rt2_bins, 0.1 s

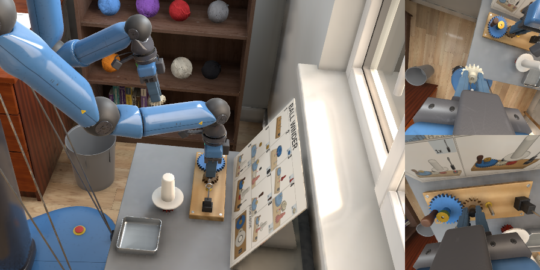R 561 -37 58, 0 0 -100, 0 -100 0, 17. L 387 127 208, 22 -6 -97, -1 -100 6, 21. Base. Camera 466 -1114 1124, 4 76 -65, 100 -1 6

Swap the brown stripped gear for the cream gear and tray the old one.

0 128 128 128 128 128 128 255 128 128 128 128 128 128 254 128 128 128
